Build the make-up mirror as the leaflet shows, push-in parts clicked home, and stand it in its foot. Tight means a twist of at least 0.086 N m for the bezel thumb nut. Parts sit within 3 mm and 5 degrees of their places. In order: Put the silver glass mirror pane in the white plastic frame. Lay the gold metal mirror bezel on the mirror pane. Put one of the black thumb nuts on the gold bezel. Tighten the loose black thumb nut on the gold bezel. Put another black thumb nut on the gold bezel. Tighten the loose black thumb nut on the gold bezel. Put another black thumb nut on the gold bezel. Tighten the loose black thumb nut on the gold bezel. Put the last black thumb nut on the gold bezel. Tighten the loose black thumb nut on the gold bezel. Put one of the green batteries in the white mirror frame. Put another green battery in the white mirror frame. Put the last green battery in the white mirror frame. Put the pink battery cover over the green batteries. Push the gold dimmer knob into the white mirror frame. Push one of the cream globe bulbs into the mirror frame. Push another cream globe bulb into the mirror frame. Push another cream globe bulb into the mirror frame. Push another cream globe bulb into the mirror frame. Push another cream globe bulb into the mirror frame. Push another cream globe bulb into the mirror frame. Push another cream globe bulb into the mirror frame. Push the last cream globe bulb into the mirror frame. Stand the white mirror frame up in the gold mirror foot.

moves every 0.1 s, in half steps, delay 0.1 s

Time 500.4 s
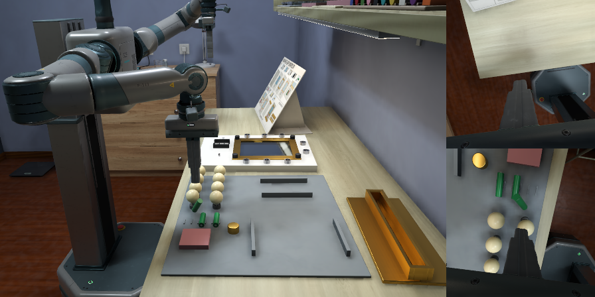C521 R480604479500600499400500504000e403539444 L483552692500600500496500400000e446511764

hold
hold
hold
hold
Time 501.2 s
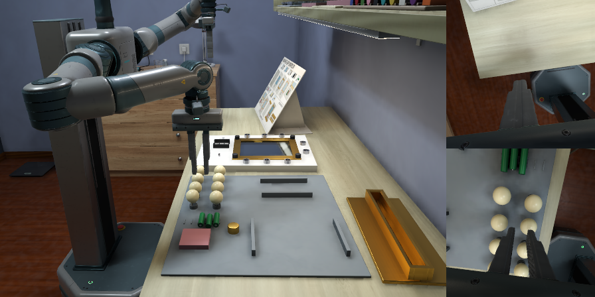C521 R482604489500600499400500507037e409542445 L483552692500600500496500400000e446511764

R500498430500596500500
R500498417500610500500
R500498414499614498500
R501498412499616498500
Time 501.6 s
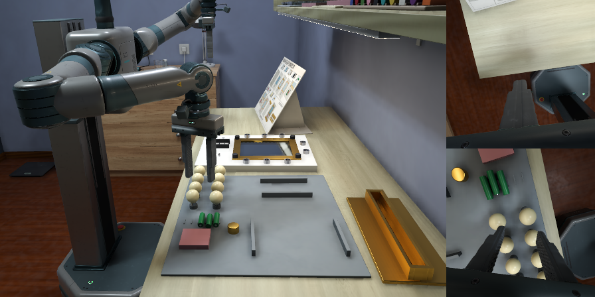C521 R482604479499600500415500552057e405540445 L483552692500600500496500400000e446511764

R500498414499616498500
R500500420500616500500
R500504427500610500500
R499518443500584500500
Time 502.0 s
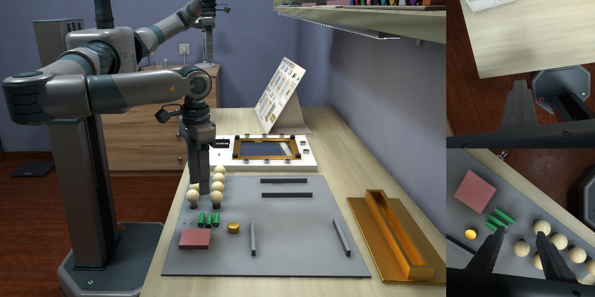C521 R483605464500600500465500593057e400538444 L483552692500600500496500400000e446511764

R500536457499554498500
R499550476499526498500
R499552488
R498536497
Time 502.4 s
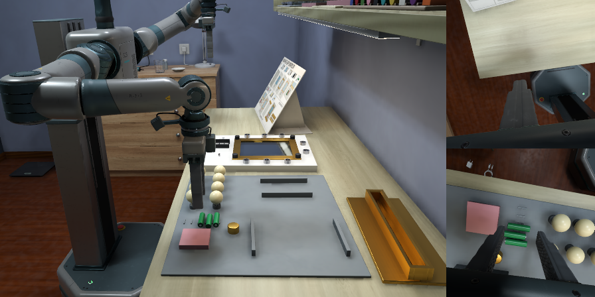C521 R483610456500600501503499600057e399538444 L483552692500600500496500400000e446511764

R498518501
hold
hold
hold
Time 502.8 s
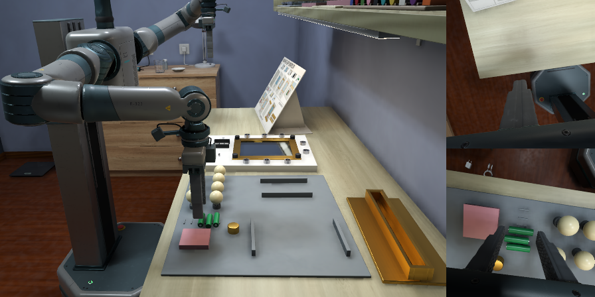C521 R483614456500600500504500600057e399538444 L483552692500600500496500400000e446511764

R497514502
R495528504
R495540504
R497540502
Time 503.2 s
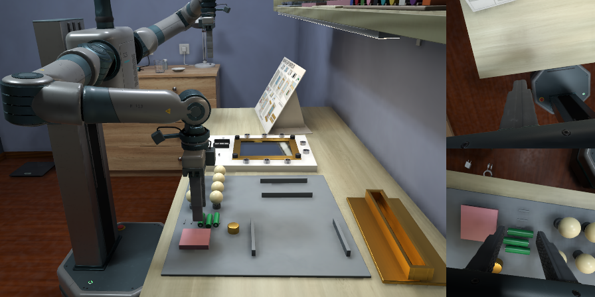C521 R483617456500600500504500600057e399539444 L483552692500600500496500400000e446511764

R498528501
hold
hold
hold
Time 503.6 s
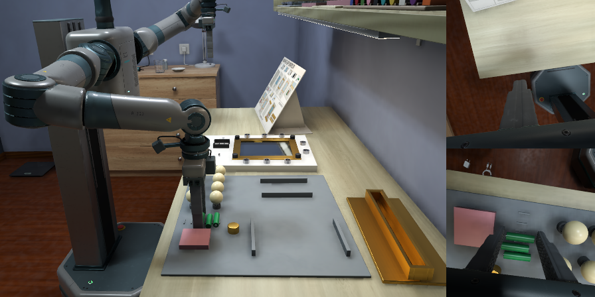C521 R483622456500600500504500600057e399540444 L483552692500600500496500400000e446511764

R498498501500500500484
hold
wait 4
R493490500
R487484502
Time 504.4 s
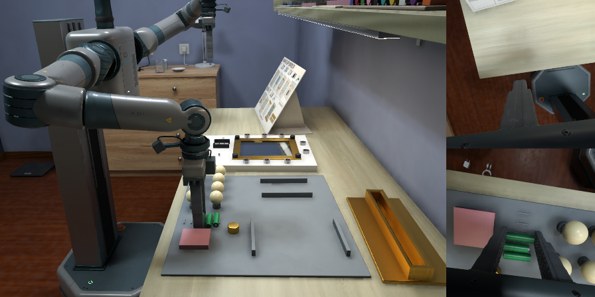C521 R483622456500600500504500600048e399540444 L483552692500600500496500400000e446511764

R474482502
R462488503
R457494503
R458500504
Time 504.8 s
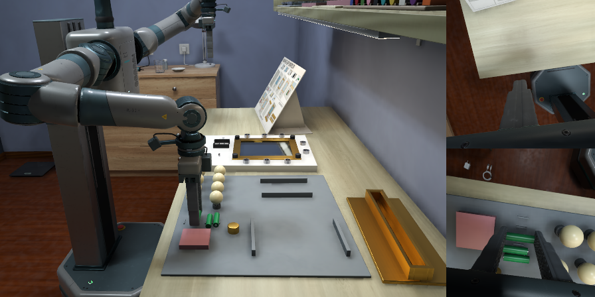C521 R480620456500600500504500600048e396537444 L483552692500600500496500400000e446511764

R471506502
R483510501
R493510500
R498504501498500501510
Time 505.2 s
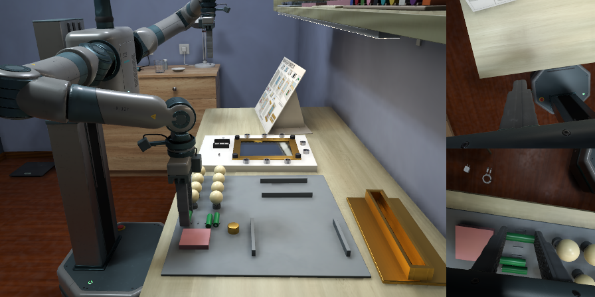C521 R474621456500600500504500600048e392535444 L482552692500600500496500400000e446511764

R498500501498500501509
hold
hold
hold
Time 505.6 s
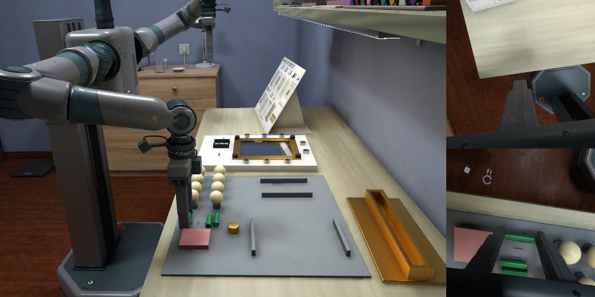C521 R474622456500600500504500600057e392535444 L483552692500600500496500400000e446511764

hold
R503484500
R507472500500500500497
R523470497
R536482495
R548492494
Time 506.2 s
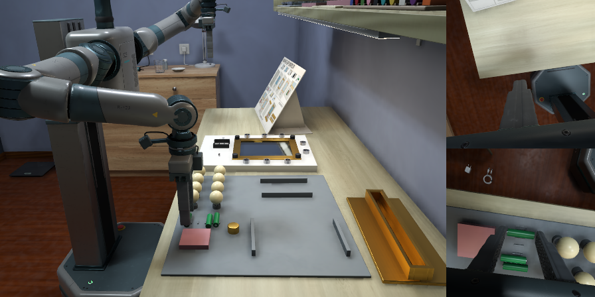C521 R476619456500600500504500600054e393535444 L483552692500600500496500400000e446511764

R551498494
R548500494
R541506494
R528514497
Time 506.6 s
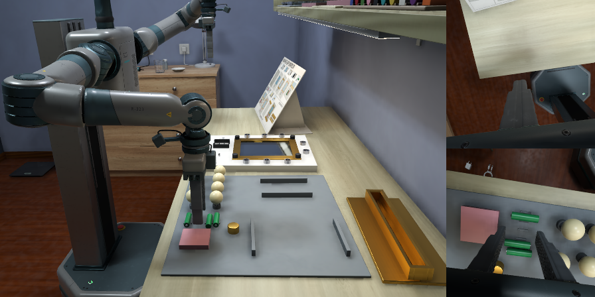C521 R484618455499600500504500600054e400540444 L483552692500600500496500400000e446511764

R514522499
R503520500500500497500
hold
hold
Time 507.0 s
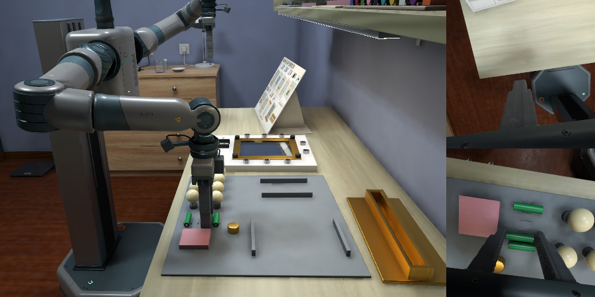C521 R488621455499600500504500600054e404542445 L483552692500600500496500400000e446511764

R498498501500500500500
hold
R500498503500500500487
hold
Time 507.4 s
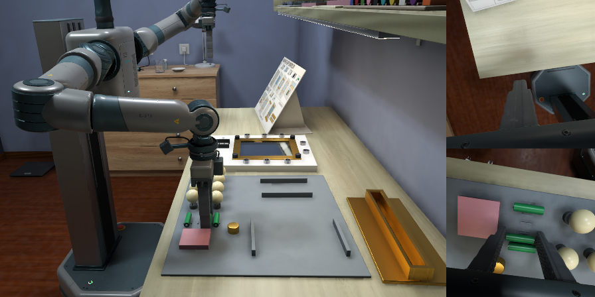C521 R487622454500600500504500600054e404542445 L483552692500600500496500400000e446511764

hold
hold
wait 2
R494490502
R488482504
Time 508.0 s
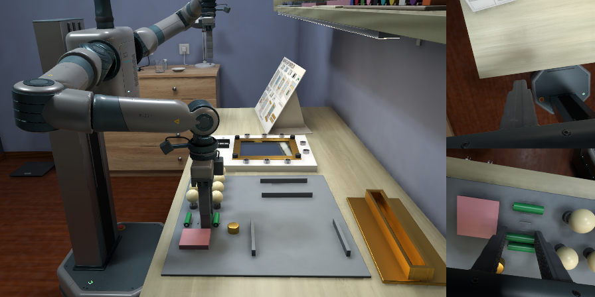C521 R487622455500600500504500600048e403542445 L483552692500600500496500400000e446511764

R477482510
R470490513
R474502512
R483510508
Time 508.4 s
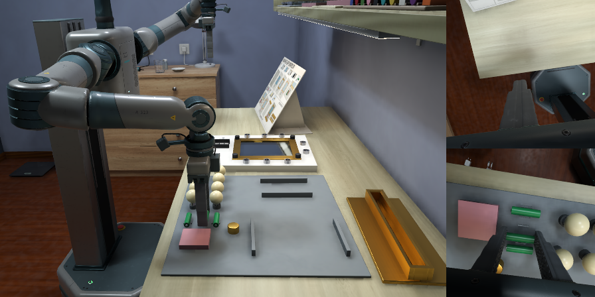C521 R485620456500600500504500600048e401540444 L483552692500600500496500400000e446511764

R494510505
R498506501500500500510
R498502501500500500508
R498498501
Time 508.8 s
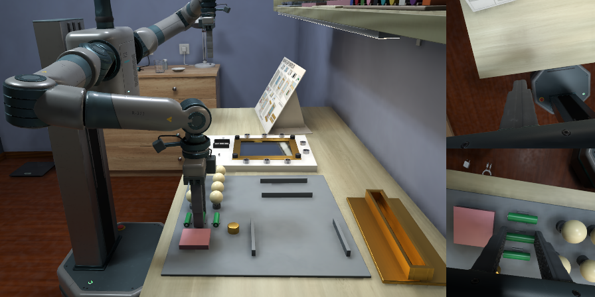C521 R483622456500600500504500600056e400540444 L483552692500600500496500400000e446511764

hold
hold
hold
R498484501
R498470501
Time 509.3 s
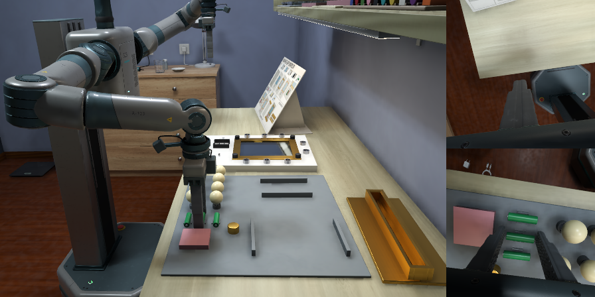C521 R483622456500600500504500600056e400540444 L483552692500600500496500400000e446511764

R498460501
R498462501
R497474500
hold
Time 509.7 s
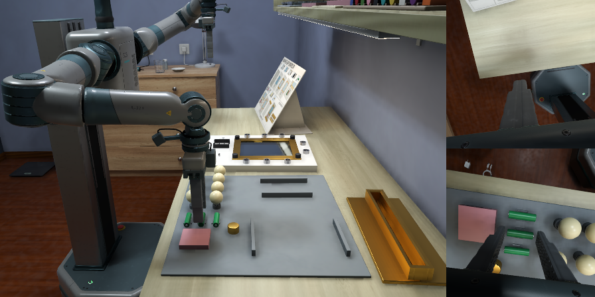C521 R483617456500600500504500600056e399539444 L483552692500600500496500400000e446511764

hold
R498496501
hold
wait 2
R498498501500524500469
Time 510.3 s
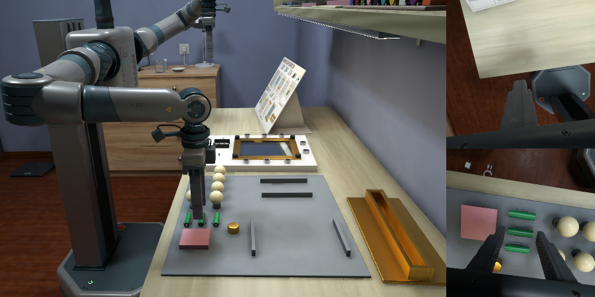C521 R483615456500600500504500600056e399539444 L483552692500600500496500400000e446511764

R500498500500550500500
R501498502500586500500
R503498500500614500500
R503498500500632500500
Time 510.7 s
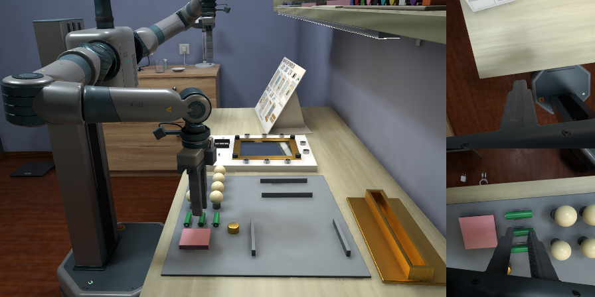C521 R483615456500600500534500594025e399539444 L483552692500600500496500400000e446511764

R503498500500640500500
R501498502500640500500
R501498502500634500500
R501498502500612500500
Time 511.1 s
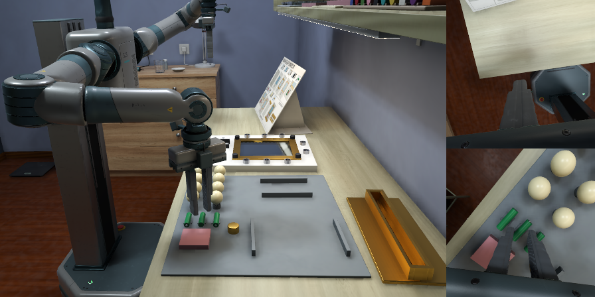C521 R484615456500600500590500543025e400539444 L483552692500600500496500400000e446511764

R501496502500586500500
R501496502500552500500
hold
R498498501
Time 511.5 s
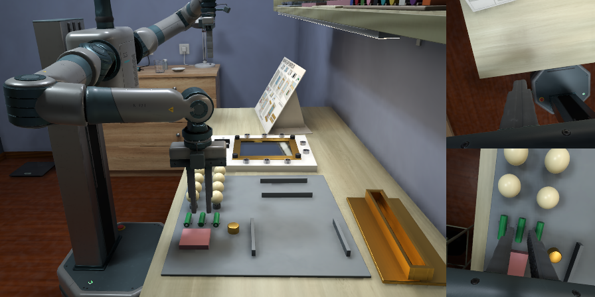C521 R484615456500600500600500498025e400540444 L483552692500600500496500400000e446511764

hold
hold
R496512501500500500497
R497524502
R497534502
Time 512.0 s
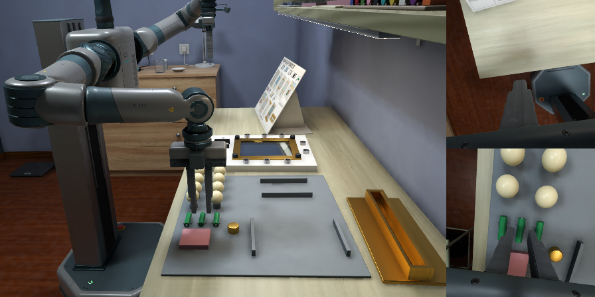C521 R484616456500600500600500496022e400540444 L483552692500600500496500400000e446511764

R497532502
R498522501
hold
hold
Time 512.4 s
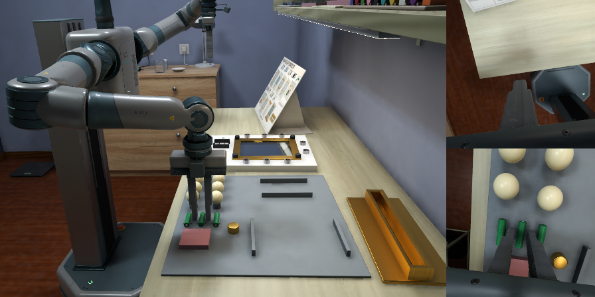C521 R484621456500600500600500496022e401541444 L483552692500600500496500400000e446511764

hold
R497498500499500498478
hold
hold
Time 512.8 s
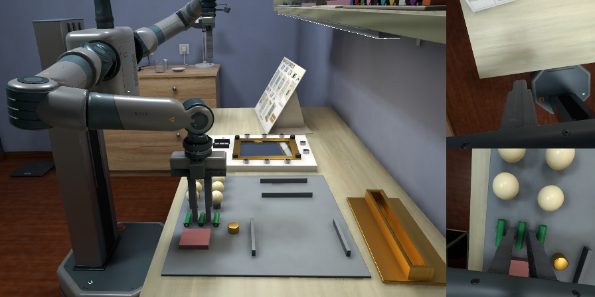C521 R484622456500600500600500496013e401541444 L483552692500600500496500400000e446511764

hold
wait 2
R500468503
R499436506500498500500
R501406522500488500500
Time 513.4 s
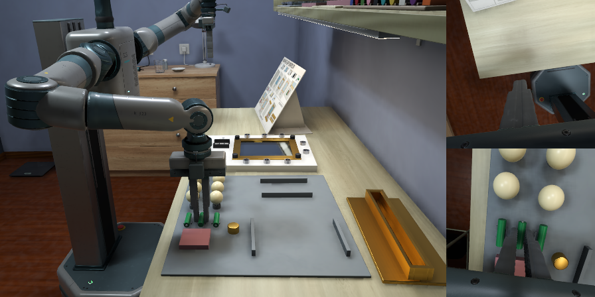C521 R484621456500600500600500496013e400541444 L483552692500600500496500400000e446511764

R503400548500472500500
R508426584498444501500
R514458615500418503500
R516484634500402503500
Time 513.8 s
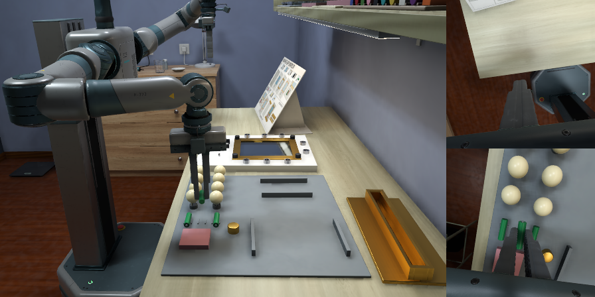C521 R485607462501600500600499510013e401539444 L482552692500600500496500400000e446511764

R518494642501396502500
R517496645503394500500
R516498646503394500500e593542523
R516498646501396502500
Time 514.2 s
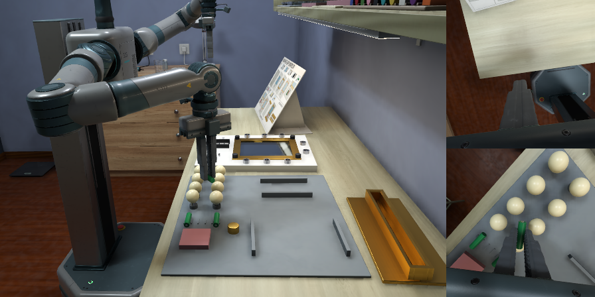C521 R488605485500600499579501562013e413546446 L483552692500600500496500400000e446511764

R517498645500396500500
R517498645500396500500
R517498645500396500500
R517498645501396502500e624524561
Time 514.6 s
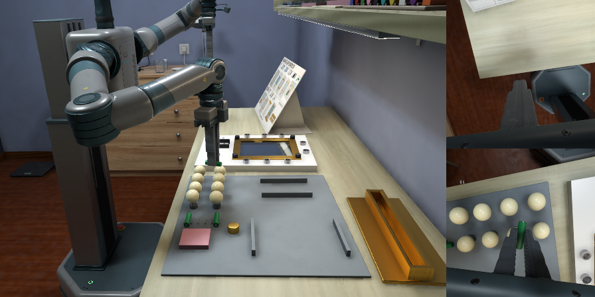C521 R491605509500600499530501595013e430553452 L483552692500600500496500400000e446511764

R517498645501396502500e624500564
R517498645503396500500e622488571
R517498645503396500500e621476576
R516498644502396499500e619478588
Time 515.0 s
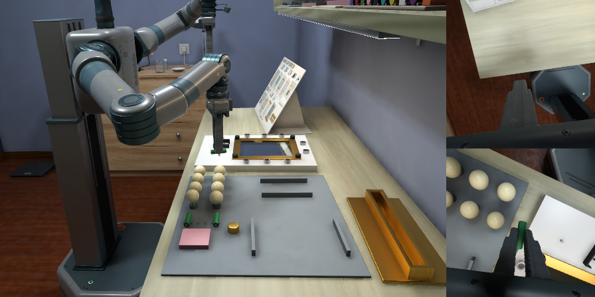C521 R494605532500600499471500596013e451555462 L483552692500600500496500400000e446511764

R517498645500394500500e618484596
R517498645500394500500e613476603
R516500644501396502500e606474610
R516504636502396499500e591484607
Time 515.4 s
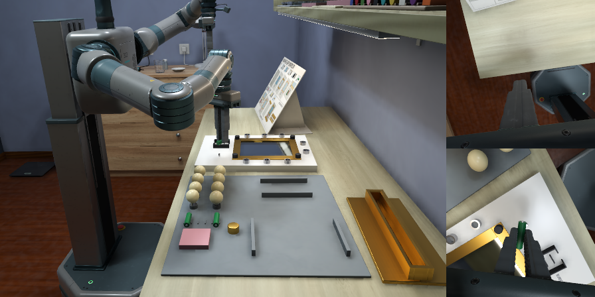C521 R497605556499600499422500562013e470552478 L483552692500600500496500400000e446511764

R513514623502402499500e576500603
R509532591502428499500
R506546558
R501542527
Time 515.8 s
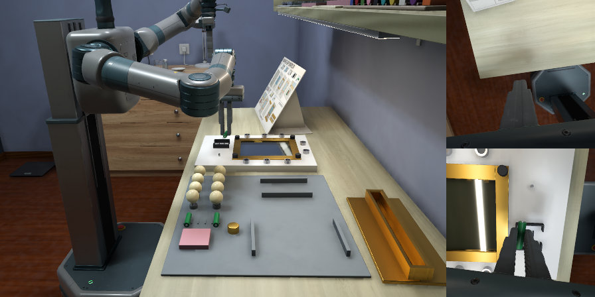C521 R500607577500600499401500513013e484550495 L483552692500600500496500400000e446511764

hold
hold
hold
hold
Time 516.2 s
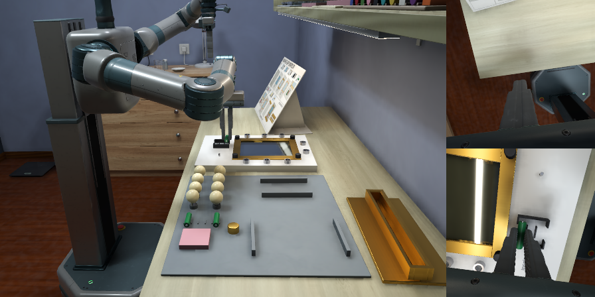C521 R500612581500600500400500506013e485554498 L483552692500600500496500400000e446511764

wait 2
R499498496
hold
R499498496
hold
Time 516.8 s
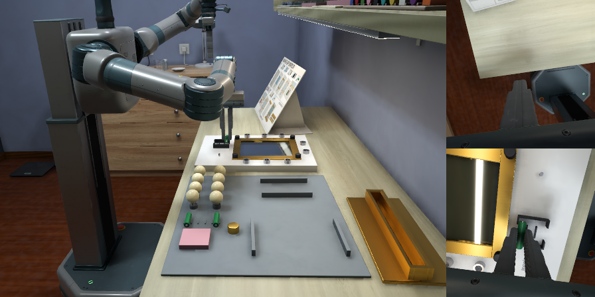C521 R500612581500600500400500507013e485554498 L483552692500600500496500400000e446511764

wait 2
R496504498
R494508499
R494512499
R496514498
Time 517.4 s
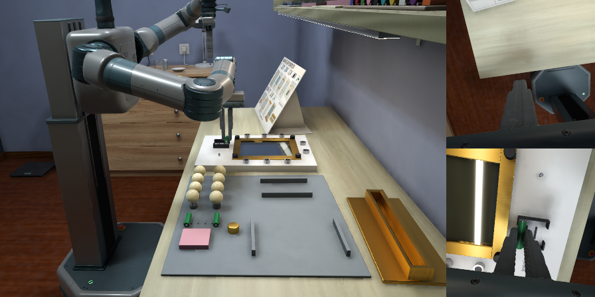C521 R500613580500600500400500507013e485554498 L483552692500600500496500400000e446511764

R496516498
R498518497
R499516498
R497516500
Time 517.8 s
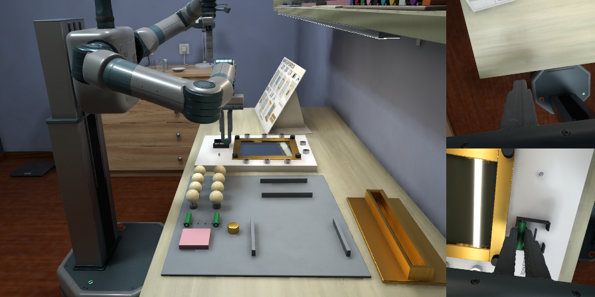C521 R499616580500600500400500507013e484556497 L483552692500600500496500400000e446511764

hold
R497512500
hold
hold
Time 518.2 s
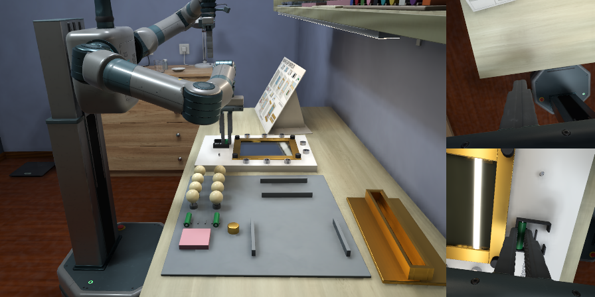C521 R499617580500600500400500507013e484557497 L482552692500600500496500400000e446511764

R499510498
R499514498
hold
R499516498
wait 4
R497520500
R497524500
R497528500
R497530500
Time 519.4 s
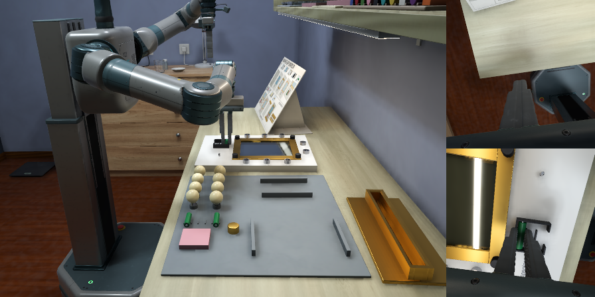C521 R499617580500600500400500507013e484557497 L482552692500600500496500400000e446511764

hold
R499532498
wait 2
R499502498
R499504498
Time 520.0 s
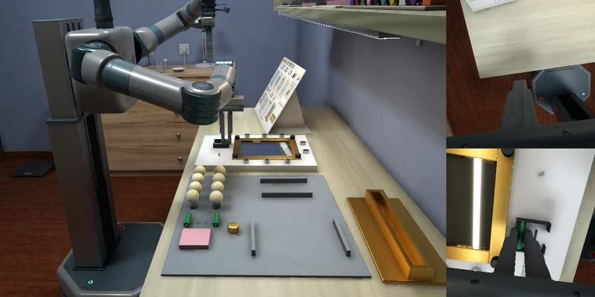C521 R499617580499600500400499507013e484557497 L482552692500600500496500400000e446511764

hold
R497504500500500497510
R497504500500500497506
hold
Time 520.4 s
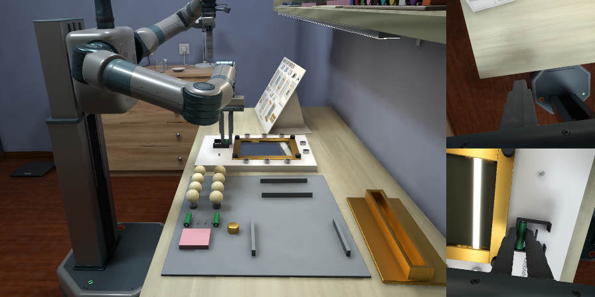C521 R500617580500600500400500507021e484557497 L483552692500600500496500400000e446511764

hold
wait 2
R498474497
R496446488500500500506
R490428457
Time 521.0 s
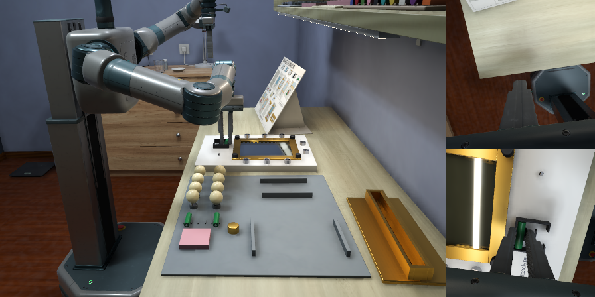C521 R499615580500600500400500506019e484557497 L483552692500600500496500400000e446511764

R482434420
R477458387
R472478368
R470492362
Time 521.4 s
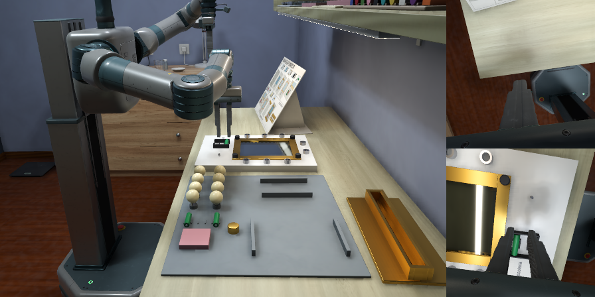C521 R497606568500600500400500507025e479550488 L483552692500600500496500400000e446511764

R469498360
R469500360498498501500
R469500360
R471498359
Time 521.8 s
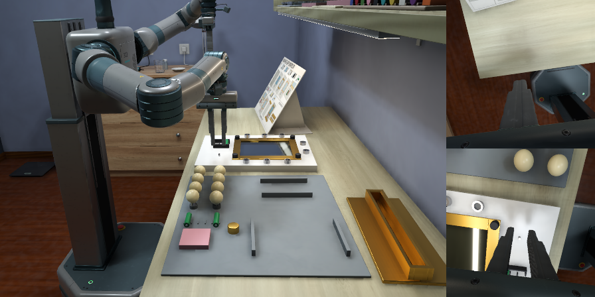C521 R493605545500600500400500506025e462549469 L483552692500600500496500400000e446511764

R471498359
R471498359e367476428
R469500360e371472440
R469500360
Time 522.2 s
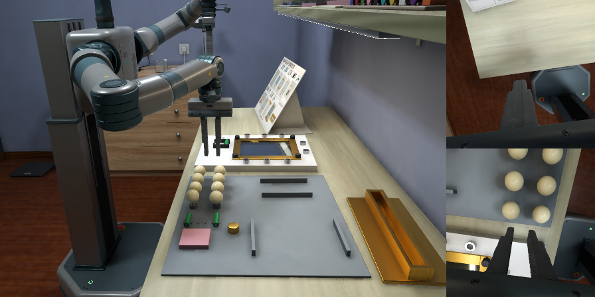C521 R488605522500600500400500506025e440546455 L483552692500600500496500400000e446511764

R469500360
R469498360500498500500
R471498359
R471498359
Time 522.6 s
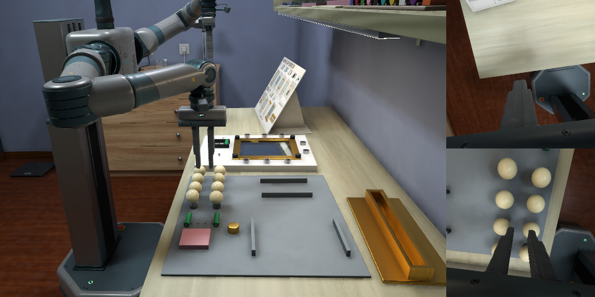C521 R484605499500600501400499505025e419542447 L483552692500600500496500400000e446512764

R472498361
R470498362
R470502362
R472516368
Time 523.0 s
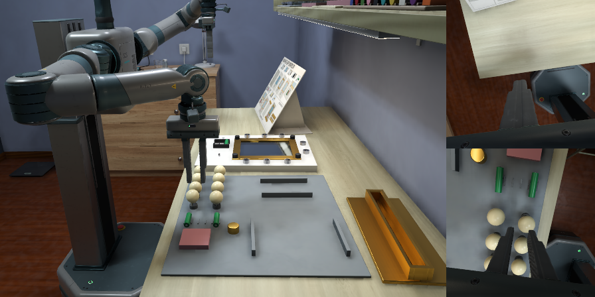C521 R479605475499600501400499504025e402538444 L483552692500600500496500400000e446512764

R475534381
R480552417
R488560454
R495546484
